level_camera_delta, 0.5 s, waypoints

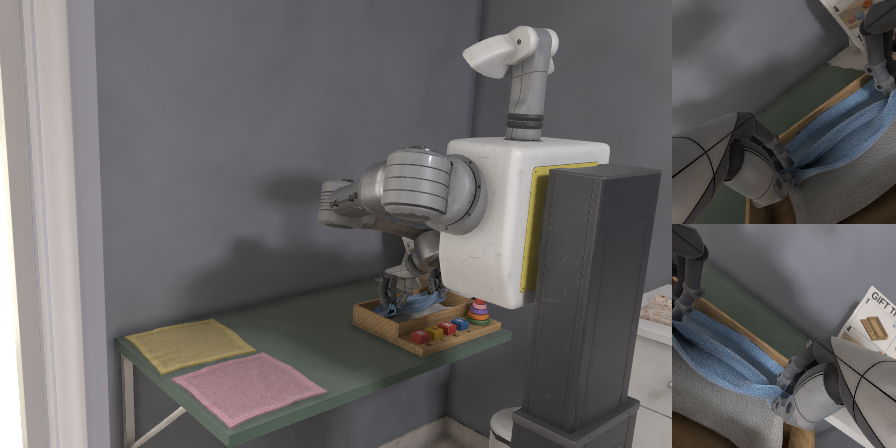R 337 599 1796, -7 99 8, -64 -11 76, 5, tips 18 44 133, 25 64 136, 6 65 136, -11 58 131. L 195 599 1678, -7 99 8, 64 10 -77, 5, tips 18 -45 132, 24 -65 135, 6 -67 135, -11 -62 132. Base. Camera 669, 1 22 98, 100 -4 0

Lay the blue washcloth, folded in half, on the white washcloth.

R511516488502500501495t501517493i498487495m500492497r500500500 L511517488501500501495t501487495i499512496m500506498r500500500 B500500500
